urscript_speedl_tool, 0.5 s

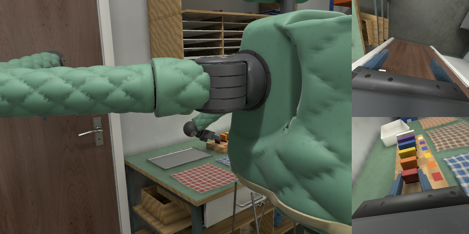R 217 469 1659, 74 42 52, 58 0 -82, 39. L -467 187 1115, 0 100 0, -83 0 -56, 110. Base. Camera 1346, -1 19 98, 100 6 0

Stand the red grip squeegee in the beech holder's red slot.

speedl(in_tool([-0.010, 0.001, 0.004, 0.00, 0.00, 0.00]), a=5) # right
rq_move(253) # right
speedl(in_tool([0.000, 0.000, 0.000, 0.00, 0.00, 0.00]), a=5) # left
rq_move(0) # left
set_base([0.000, 0.000, 0.000])
